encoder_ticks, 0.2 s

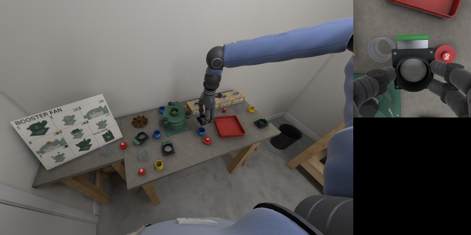R joints 109 47 -118 118 -71 5 -29, 663 -271 950, 0 1 -100, -99 -14 0, 47, tips 0 -35 176, 15 35 178, -15 34 178. Torso joints 720. Base. Camera 136 -19 1536, 68 -11 -73, -16 -99 0
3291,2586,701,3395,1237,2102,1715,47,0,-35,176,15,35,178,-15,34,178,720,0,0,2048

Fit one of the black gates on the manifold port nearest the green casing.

3285,2575,709,3350,1232,2110,1866,32,0,-15,170,15,20,174,-15,19,174,721,0,0,2048
